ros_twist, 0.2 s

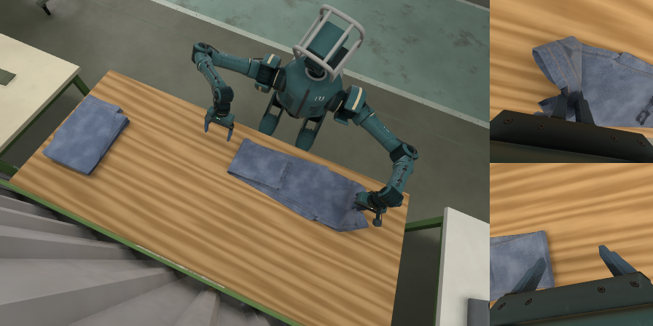R 435 -301 170, 34 0 -94, 0 -100 0, 100. L 485 394 133, 0 -6 -100, -1 -100 6, 15. Base. Camera 909 -45 1112, -38 -8 -92, -39 92 8

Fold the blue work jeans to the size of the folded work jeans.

right_twist: {linear: {x: 0.000, y: 0.000, z: 0.000}, angular: {x: 0.00, y: 0.00, z: 0.00}}
right_gripper: {position: 0.100}
left_twist: {linear: {x: -0.005, y: -0.113, z: 0.102}, angular: {x: 0.11, y: -0.04, z: 0.00}}
left_gripper: {position: 0.008}
cmd_vel: {linear: {x: 0.000, y: 0.000}, angular: {z: 0.00}}
